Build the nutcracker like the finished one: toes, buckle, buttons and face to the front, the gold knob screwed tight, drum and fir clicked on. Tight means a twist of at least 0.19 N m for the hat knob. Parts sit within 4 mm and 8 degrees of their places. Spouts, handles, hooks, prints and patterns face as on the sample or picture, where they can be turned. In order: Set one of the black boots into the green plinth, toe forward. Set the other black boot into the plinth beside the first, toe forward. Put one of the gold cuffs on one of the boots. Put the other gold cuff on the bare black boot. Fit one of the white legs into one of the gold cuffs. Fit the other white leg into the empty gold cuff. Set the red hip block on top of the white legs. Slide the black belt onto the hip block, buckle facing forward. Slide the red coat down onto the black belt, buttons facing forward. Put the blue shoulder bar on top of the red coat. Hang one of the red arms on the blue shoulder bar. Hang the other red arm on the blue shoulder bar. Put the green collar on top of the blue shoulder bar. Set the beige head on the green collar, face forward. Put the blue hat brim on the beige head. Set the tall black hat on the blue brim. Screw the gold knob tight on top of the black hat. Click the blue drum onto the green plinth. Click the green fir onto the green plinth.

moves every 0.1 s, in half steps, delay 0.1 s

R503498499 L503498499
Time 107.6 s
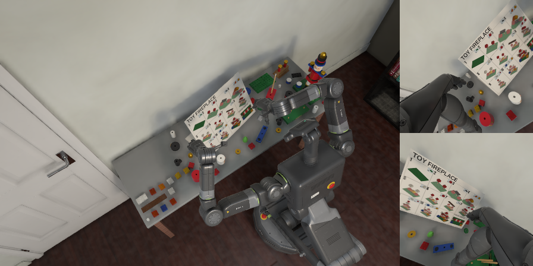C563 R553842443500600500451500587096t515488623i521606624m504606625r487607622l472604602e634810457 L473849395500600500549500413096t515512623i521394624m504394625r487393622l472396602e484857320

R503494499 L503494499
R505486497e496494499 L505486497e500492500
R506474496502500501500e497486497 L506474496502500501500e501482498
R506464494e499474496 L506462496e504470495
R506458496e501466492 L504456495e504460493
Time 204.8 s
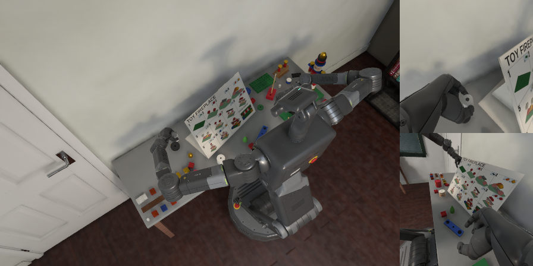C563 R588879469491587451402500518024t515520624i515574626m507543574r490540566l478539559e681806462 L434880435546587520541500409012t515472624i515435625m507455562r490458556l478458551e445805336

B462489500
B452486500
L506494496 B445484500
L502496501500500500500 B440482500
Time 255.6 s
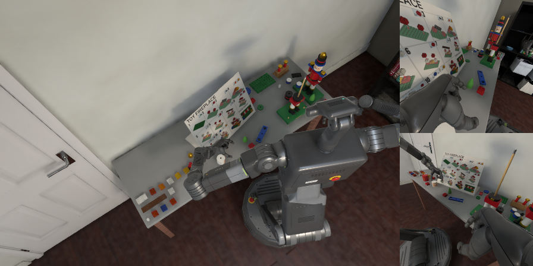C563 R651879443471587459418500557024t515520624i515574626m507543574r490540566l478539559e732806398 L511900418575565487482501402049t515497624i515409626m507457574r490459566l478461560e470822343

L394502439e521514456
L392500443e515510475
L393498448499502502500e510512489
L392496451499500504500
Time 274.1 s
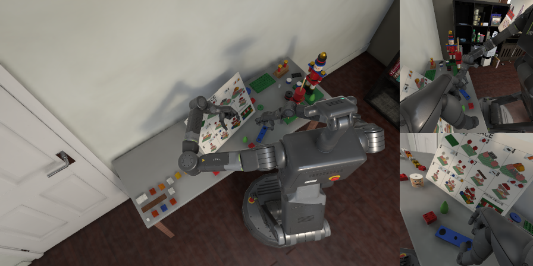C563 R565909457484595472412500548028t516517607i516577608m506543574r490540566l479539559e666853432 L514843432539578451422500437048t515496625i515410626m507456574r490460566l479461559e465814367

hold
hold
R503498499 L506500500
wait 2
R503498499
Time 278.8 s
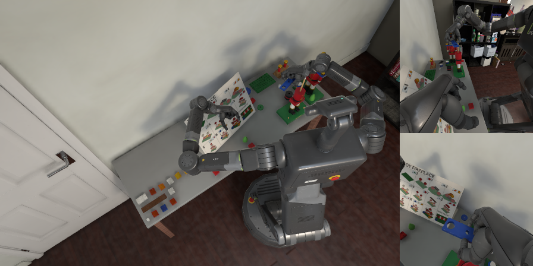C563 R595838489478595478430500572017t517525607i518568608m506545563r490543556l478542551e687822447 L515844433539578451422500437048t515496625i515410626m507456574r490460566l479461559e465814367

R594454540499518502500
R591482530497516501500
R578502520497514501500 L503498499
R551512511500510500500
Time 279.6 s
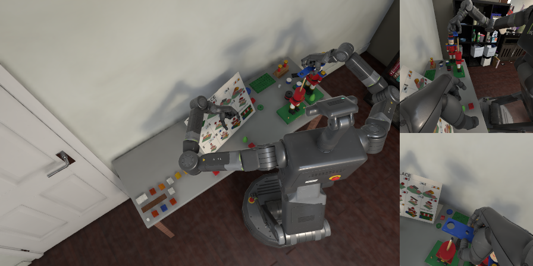C563 R618830499474594481443501582017t517525607i518568608m506545563r490543556l478542551e699816442 L515844433539578451422500437048t515496625i515410626m507456574r490460566l479461559e465814367

hold
hold
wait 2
R495498484504500495500
R489498469505502491500
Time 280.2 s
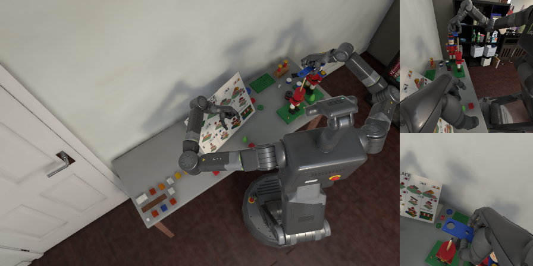C563 R618830500474595481443501582017t517525607i518568608m506545563r490543556l478542551e699816442 L515844433539578451422500437048t515496625i515410626m507456574r490460566l479461559e465814367

R487498462506502487500
R490500467504502489500
R492502474503502491500
R494506481502502494500
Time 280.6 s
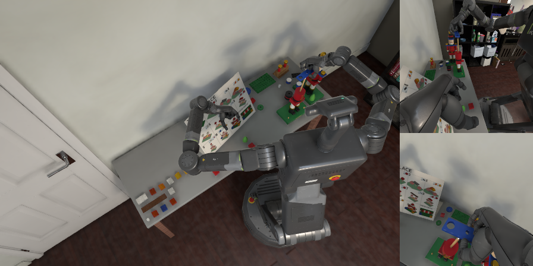C563 R616830494480597484444502583017t517525607i518568608m506545563r490543556l478542551e700815442 L515844433539578451422500437048t515496625i515410626m507456574r490460566l479461559e465814367

R497510489501500496500
R502512494
R503512497
R503510499
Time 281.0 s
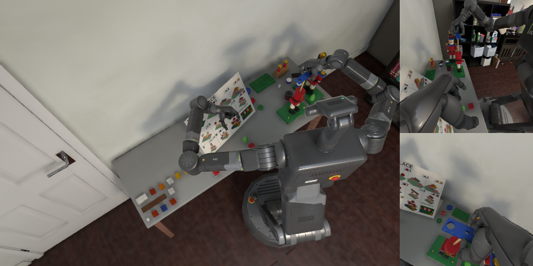C563 R615832492483597485444503583017t517525607i518568608m506545563r490543556l478542551e699816442 L515844433539578451422500437048t515496625i515410626m507456574r490460566l479461559e465814367

R503510499
R503508499
hold
hold
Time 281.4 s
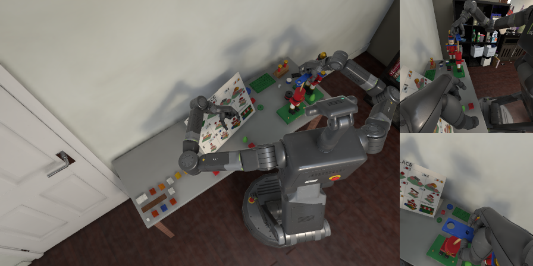C563 R615835492483597485444503583017t517525607i518568608m506545563r490543556l478542551e700817441 L515844433539578451422500437048t515496625i515410626m507456574r490460566l479461559e465814367

hold
R501504498
R499508497
R499514496t501509497
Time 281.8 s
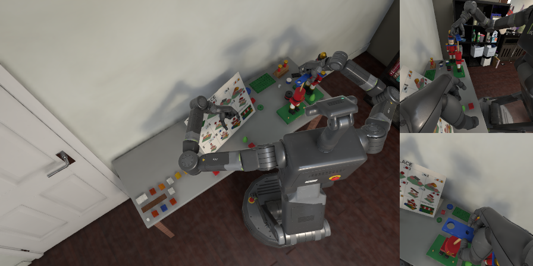C563 R615835492483597485444503583017t517525607i518568608m506545563r490543556l478542551e700817441 L515844433539578451422500437048t515496625i515410626m507456574r490460566l479461559e465814367

R501512496
R503508499
R503502499
R501500498
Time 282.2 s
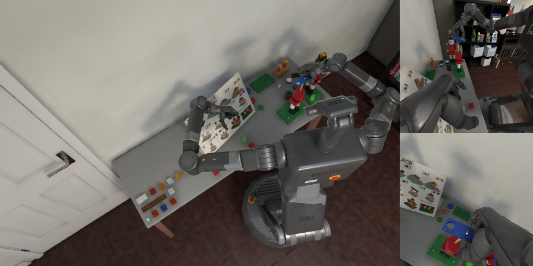C563 R615838491483597485444503583017t517525607i518568608m506545563r490543556l478542551e700818441 L515844433539578451422500437048t515496625i515410626m507456574r490460566l479461559e465814367

hold
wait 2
R504502499496500507500
R506510500491500514500
R508518503491502516500
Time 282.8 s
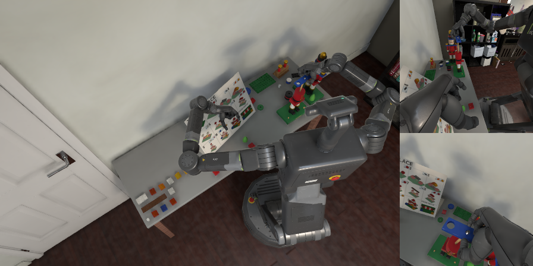C563 R615838491481597483444503583017t517524607i518568608m506545563r490543556l478542551e700819440 L515844433539578451422500437048t515496625i515410626m507456574r490460566l479461559e465814367

R506526502494500513500
R503544499
R503562499
R501572498
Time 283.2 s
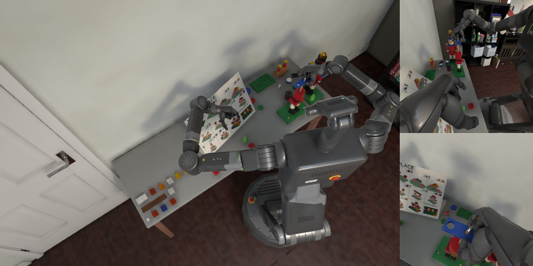C563 R615845492474594480444503583017t517524607i518568608m506545563r490543556l478542551e702822437 L515844433539578451422500437048t515496625i515410626m507456574r490460566l479461559e465814367

R503576499
R503576499
R503572499e503522484
R501550498
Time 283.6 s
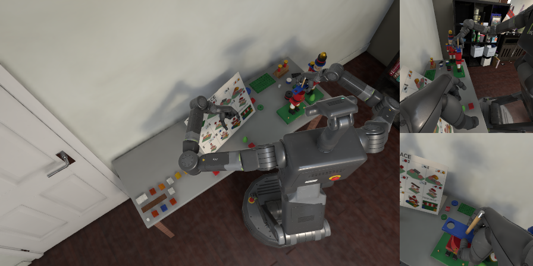C563 R615860492474594480444503583017t517524607i518568608m506545563r490543556l478542551e702828434 L515844433539578451422500437048t515496625i515410626m507456574r490460566l479461559e465814367

R501526498t501507498i501492497
Rt500502499i500497499
Rt500499500i500501500
R503498499t499498500
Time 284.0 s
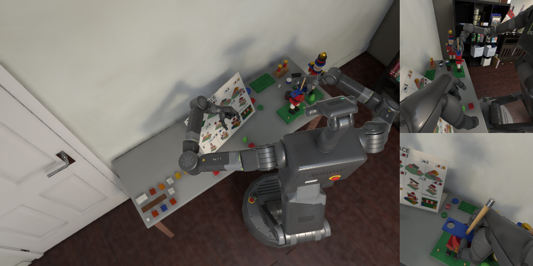C563 R615865492474594480444503583017t518524607i517568608m506545563r490543556l478542551e702830432 L515844433539578451422500437048t515496625i515410626m507456574r490460566l479461559e465814367

Rt499497500i500502500
Ri500502500
Rt499495500i499506500m500499502r500499501l500499501
Rt499495500i499507500m500499505r500499502
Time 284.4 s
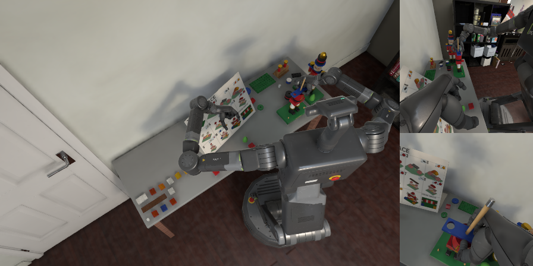C563 R615865492474594480444502583022t517521607i517571608m506545563r490543556l478542551e702830432 L515844433539578451422500437048t515496625i515410626m507456574r490460566l479461559e465814367

Rm500498507r500498506l501498505
Rm500499507r500499504l501499503
Rm500500506r500497504l500500504
Rr500499505l500499504
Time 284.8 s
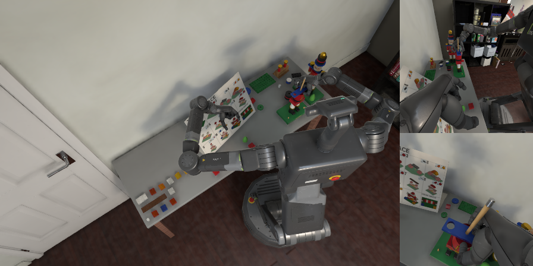C563 R615865492474594480444503583028t516517607i516577608m506543571r490541561l479540555e702830432 L515844433539578451422500437048t515496625i515410626m507456574r490460566l479461559e465814367

Rm500500503
Rl501499503
Rm500500501
Rr500500501
R510486501
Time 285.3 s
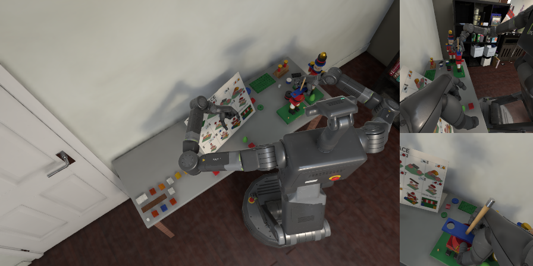C563 R615865492474594480444503583029t516517607i516577608m506543574r490540565l479539559e702830432 L515844433539578451422500437048t515496625i515410626m507456574r490460566l479461559e465814367

R526464504499496502500
R552454502499488502500
R579462490499482502500
R594482470499478502500
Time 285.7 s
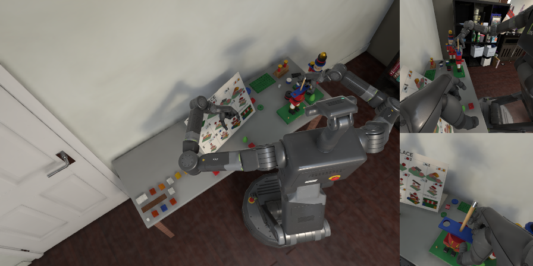C563 R621859492475594478440502580029t516517607i516577608m506543574r490540566l479539559e705828432 L515844433539578451422500437048t515496625i515410626m507456574r490460566l479461559e465814367

R596498446499478504500
R590514431499478504500
R585526427501478503500
R579542434502478501500
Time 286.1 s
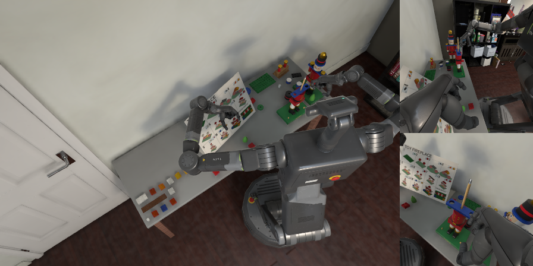C563 R640860482476594475429501570029t516517607i516577608m506543574r490540566l479539559e717822421 L515844433539578451422500437048t515496625i515410626m507456574r490460566l479461559e465814367

R573558438500478500500
R569570445500478500500
R564574447502478501500
R558566452503480499500
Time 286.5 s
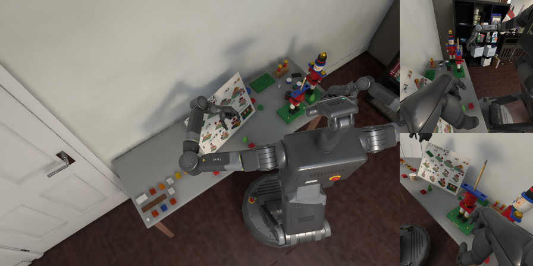C563 R654871470480594473419500559029t516517607i516577608m506543574r490540566l479539559e726818408 L515844432539578451422500437048t515496625i515410626m507456574r490460566l479461559e465814367

R549554455501484498500
R536536468501488498500
R516518482
R504504495
